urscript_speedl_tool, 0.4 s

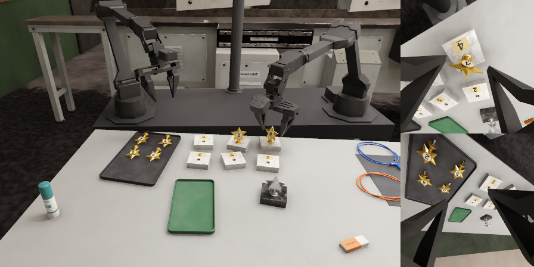R -120 362 900, 22 93 -30, 79 1 61, 64. L 234 459 841, 1 100 1, 71 -1 -70, 66. Camera 526, 0 49 87, 100 0 0

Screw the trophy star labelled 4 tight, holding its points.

speedl(in_tool([0.000, 0.000, 0.000, 0.00, 0.00, 0.00]), a=5) # right
rq_move(6) # right
speedl(in_tool([0.000, 0.000, -0.001, 0.00, 0.00, 0.00]), a=5) # left
rq_move(99) # left
